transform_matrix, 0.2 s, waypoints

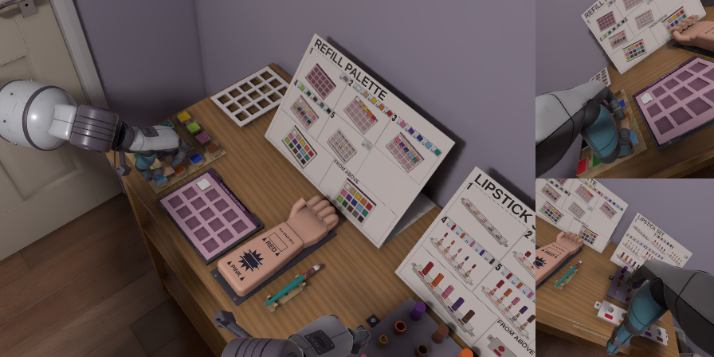R 626 -298 182, 0 0 -100, 100 0 0, 119, tips 21 -14 152, 30 130 154, 6 130 155. L 639 302 39, 3 2 -100, -100 -8 -3, 10, tips 24 -35 133, 27 -78 136, 9 -54 83. Camera 402 -493 1083, 33 49 -81, 83 -55 0
right matrix: 0.000 1.000 0.001 0.626 1.000 0.000 -0.002 -0.298 -0.002 0.001 -1.000 0.182; gripper: 0.119; thumb: 0.021 -0.014 0.152; index: 0.030 0.130 0.154; middle: 0.006 0.130 0.155
left matrix: 0.084 -0.996 0.032 0.639 -0.996 -0.083 0.022 0.302 -0.020 -0.034 -0.999 0.039; gripper: 0.010; thumb: 0.024 -0.035 0.133; index: 0.027 -0.078 0.136; middle: 0.009 -0.054 0.083

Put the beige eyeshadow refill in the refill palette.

right matrix: 0.000 1.000 0.001 0.626 1.000 0.000 0.000 -0.299 0.000 0.001 -1.000 0.182
left matrix: 0.085 -0.994 0.070 0.668 -0.996 -0.082 0.046 0.254 -0.040 -0.074 -0.996 0.040; gripper: 0.000; thumb: 0.024 -0.039 0.132; index: 0.027 -0.074 0.134; middle: 0.009 -0.054 0.082
